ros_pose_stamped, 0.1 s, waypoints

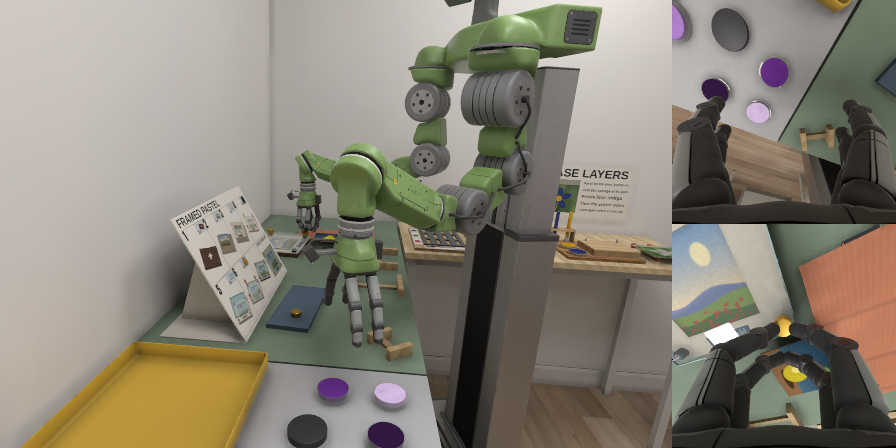R 403 -466 55, -5 3 -100, -58 -82 0, 9, tips 19 -12 145, 18 13 145, -18 5 142, -18 -5 142. L 410 394 139, 0 0 -100, 17 -98 0, 126, tips 18 74 147, 18 -74 147, -18 -74 147, -18 74 147. Base. Camera 549 1036 478, -16 -95 -26, -99 15 4
right_pose: {position: {x: 0.4035, y: -0.4660, z: 0.0546}, orientation: {x: -0.953, y: 0.302, z: 0.029, w: 0.009}}
right_gripper: {position: 0.0089}
right_thumb: {thumb_x: 0.0186, thumb_y: -0.0115, thumb_z: 0.1448}
right_index: {index_x: 0.0184, index_y: 0.0133, index_z: 0.1452}
right_middle: {middle_x: -0.0184, middle_y: 0.0051, middle_z: 0.1418}
right_ring: {ring_x: -0.0184, ring_y: -0.0052, ring_z: 0.1417}
left_pose: {position: {x: 0.4099, y: 0.3944, z: 0.1389}, orientation: {x: -0.996, y: -0.087, z: -0.002, w: 0.000}}
left_gripper: {position: 0.1261}
left_thumb: {thumb_x: 0.0184, thumb_y: 0.0740, thumb_z: 0.1466}
left_index: {index_x: 0.0184, index_y: -0.0741, index_z: 0.1465}
left_middle: {middle_x: -0.0184, middle_y: -0.0741, middle_z: 0.1465}
left_ring: {ring_x: -0.0184, ring_y: 0.0741, ring_z: 0.1465}
base: {forward: 0.0000, left: 0.0000, turn_left: 0.000}

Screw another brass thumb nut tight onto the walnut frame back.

right_pose: {position: {x: 0.4159, y: -0.4574, z: 0.0455}, orientation: {x: -0.728, y: 0.685, z: 0.027, w: 0.026}}
right_gripper: {position: 0.0000}
right_thumb: {thumb_x: 0.0185, thumb_y: 0.0085, thumb_z: 0.1339}
right_index: {index_x: 0.0184, index_y: -0.0195, index_z: 0.1261}
right_middle: {middle_x: -0.0184, middle_y: -0.0169, middle_z: 0.1288}
right_ring: {ring_x: -0.0184, ring_y: 0.0159, ring_z: 0.1287}
left_pose: {position: {x: 0.4113, y: 0.3935, z: 0.1388}, orientation: {x: -0.996, y: -0.086, z: 0.003, w: 0.000}}
base: {forward: -0.0001, left: 0.0000, turn_left: 0.000}
